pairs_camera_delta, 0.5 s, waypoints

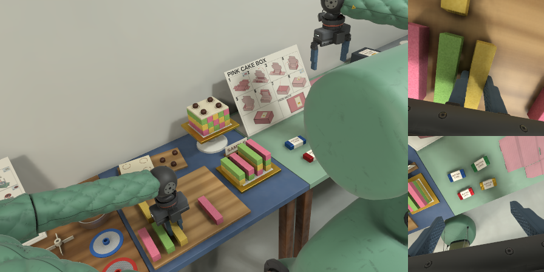R 433 -258 1135, 12 81 58, 93 -30 22, 110. L -93 297 1049, 13 81 57, 84 -39 37, 25. Camera 1642, -12 -81 -58

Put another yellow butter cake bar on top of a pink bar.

R: position x=-1 y=+0 z=+0 rotation rx=-0.3 ry=+0.3 rz=-0.4 | L: position x=-1 y=-21 z=-10 rotation rx=+0.3 ry=-0.3 rz=-0.2 grip=-2
